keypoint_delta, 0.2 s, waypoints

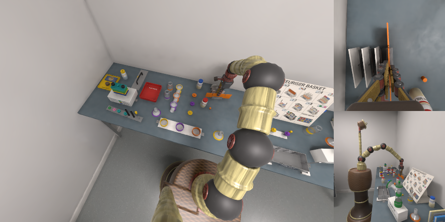R 427 833 604, 0 100 0, -9 0 -100, 2. Base. Camera 895, 0 88 47, 100 0 0

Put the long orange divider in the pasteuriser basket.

R501464499500500495501500504 B500500500
